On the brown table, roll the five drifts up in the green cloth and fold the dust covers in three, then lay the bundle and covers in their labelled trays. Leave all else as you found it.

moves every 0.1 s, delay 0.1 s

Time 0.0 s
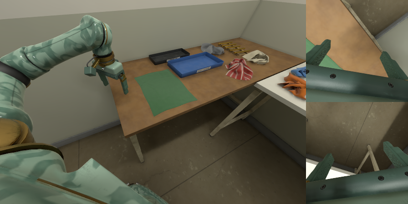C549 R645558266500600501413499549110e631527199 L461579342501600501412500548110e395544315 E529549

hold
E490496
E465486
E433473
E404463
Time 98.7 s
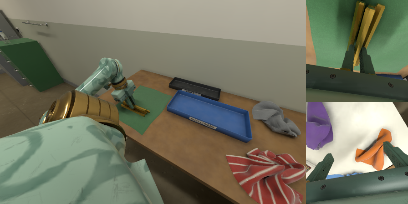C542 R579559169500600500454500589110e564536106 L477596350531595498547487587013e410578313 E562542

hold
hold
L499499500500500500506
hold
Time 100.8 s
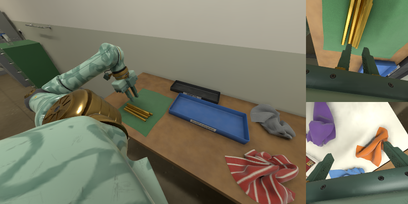C542 R582557171501600501454500589110e567536108 L481584352531595498547486587024e406559321 E562542

R495479497501500498500e494482497 L500483500e496479501
R496479497501500498500e494482497 L500484500e496479502
R496480498501500498500e494482497 L500484500e496479502
R495478497501500498500e494482497 L499482500e497478502
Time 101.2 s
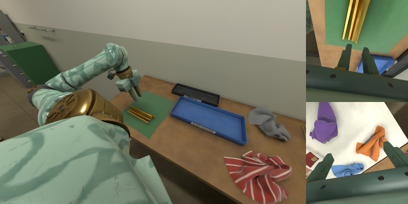C542 R584556172505600502454500589110e568536109 L484584354532595498547486587024e407557324 E562542

R495478497501500498500e494482497 L499481499e497478503
R496479498e494482497 L500483500e498479503
R496479498501500499500e494482497 L500483500e498479503
R495479498501500498500e494482497 L500483500e498480503
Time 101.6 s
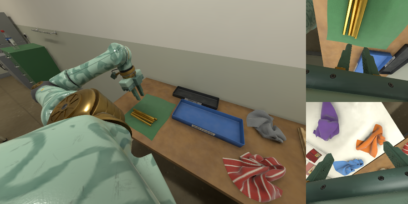C542 R585554173507600504454500589110e569536109 L488584356531595498547486587024e409556327 E562542

R495479497501500498500e494482497 L500483500e498480503
R496479497501500498500e494482497 L500483500e498479503
R496479498e495482497 L500483500500500501500e499479503
R497483498501500499500e495483497 L500486500e499481503
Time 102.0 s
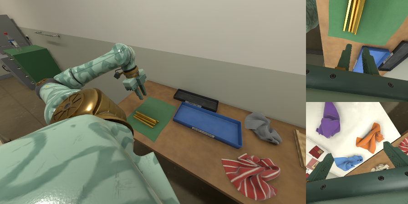C542 R587553173510599505454500589110e569536109 L491585358531595498547486587024e411555330 E562542

R498490499e494488497 L500492500e498486501
Re497494498
hold
hold
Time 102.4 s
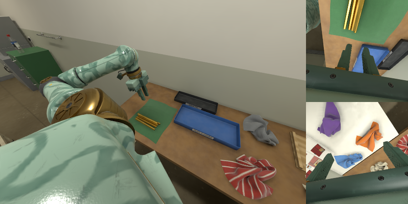C542 R588554174511599506454500589110e570536110 L493587359530595498547487587024e413554332 E562542

hold
L500499500
B500502502
B502508509
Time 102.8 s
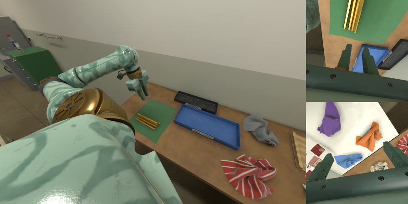C542 R588554174511599506454500589110e569536109 L493587359531595498547487587024e413554331 E562542

B503518520
B505528531
B506536540
B507543548
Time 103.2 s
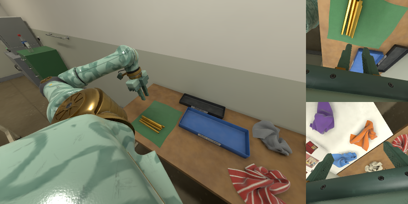C542 R588554174511599507454499589110e569536110 L493587359530595499547486587024e413554332 E562542

B507550554
B508554559
B508556562
B508556563
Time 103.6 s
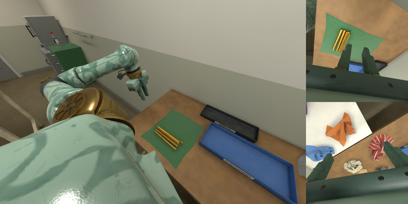C542 R588554174511599506454499589110e569536110 L493587359531595498547486587024e413554332 E562542

B507555560
B507552557
B507547552
B507540545
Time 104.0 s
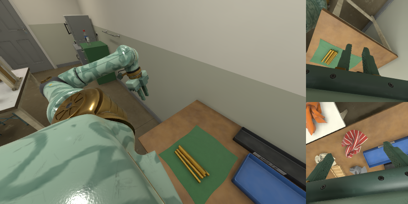C542 R588554174511599506454500589110e569536109 L493587359531595498547487587024e413554331 E562542

B505532536
B504524526
B503514516
hold
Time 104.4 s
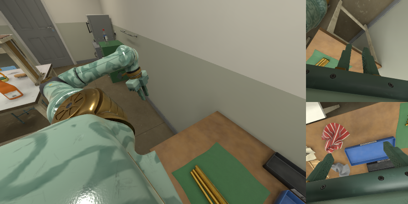C542 R588554174511599506454500589110e570536109 L493587359531595498547487587024e413554331 E562542

hold
hold
hold
hold
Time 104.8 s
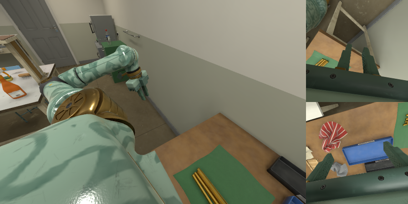C542 R588554174511599506454499589110e569536110 L493587359531595498547486587024e413554332 E562542

hold
hold
hold
hold
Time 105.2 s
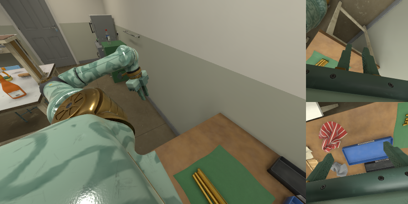C542 R588554174511599506454499589110e569536110 L493587359531595498547487587024e413554332 E562542

hold
E489502
E466509
E433517
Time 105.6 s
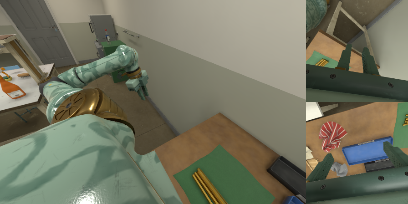C542 R588554175511599506453500588110e571536110 L492587359531595498546487588024e412554331 E561542

E401526
E376532
E362535
E361536
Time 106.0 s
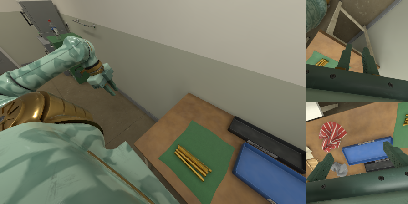C548 R603552211508599510424500565110e610534144 L446585347529595510511487598024e382552292 E540548

E372533
E396527
E430518
hold
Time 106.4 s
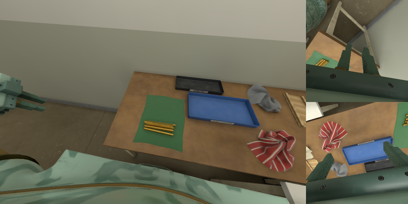C556 R599550271501599512401500514110e640532219 L393582300519595524456487589024e369550219 E507556

hold
hold
hold
hold
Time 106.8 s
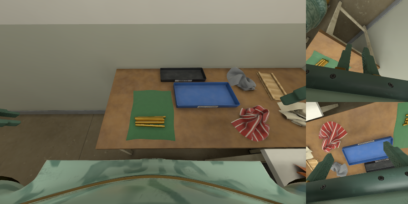C558 R593549283500599512400500501110e641531237 L385582286516595526445487583024e372550203 E500558

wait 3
R499500501500498500500
R497501502499494500500
R494503503499490501500
R492504504498487501500
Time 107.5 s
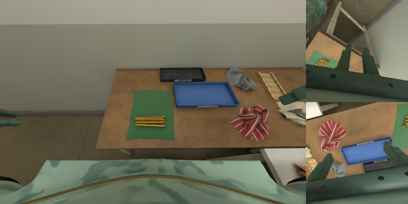C558 R592549284499599512400500497110e641531238 L385582286516595526445486582024e372550203 E500558

R489506505498483502500
R486507506498479503500
R482508506498476504500
R478509507498473506500
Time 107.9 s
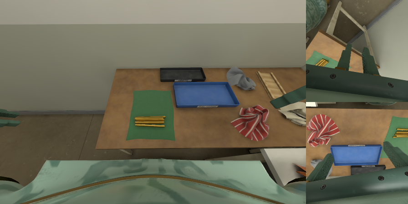C558 R588552286494600508404496471110e641530241 L385582286516595526445486582024e372550203 E500558

R473510507498471509500
R468512505498469511500
R464512503499467514500
R459511502499466518500
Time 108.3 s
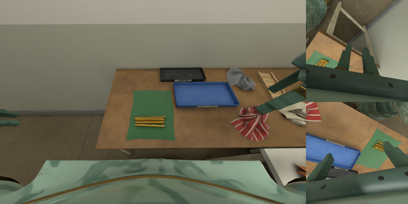C558 R576557289480598498428484433110e640528248 L385582286516595526445486582024e372550203 E500558

R453510500500467522500
R449508498501469526500
R446504496501472530500
R444500496502475534500
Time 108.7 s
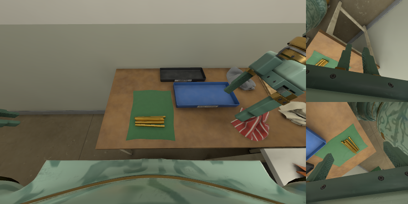C558 R556561289455588481478469408110e637529258 L385582286516595526445487582024e372549203 E500558

R443496497503480536500
R443492500504487538500e489518522
R444489505504494539500e488521521
R447489510503500537500e488525520
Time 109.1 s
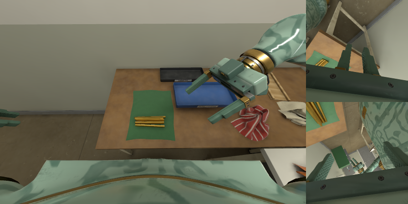C558 R530560288425556465524474407110e633536270 L385582286516595526445487582024e372550203 E500558

R451492518503507534500e485529519
R455498526503515530500e485532515
R460508531502521524500e483536512
R464521535500524516500e481538510
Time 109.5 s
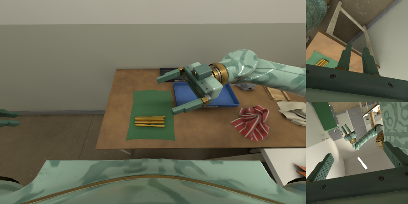C558 R508557295404513473526492404110e626548279 L385582286516595526445487582024e372550203 E500558

R469534534499526508500e480539506
R474542531497526500500e480536503
R480541526493524492500
R487535522490521487500e485514507
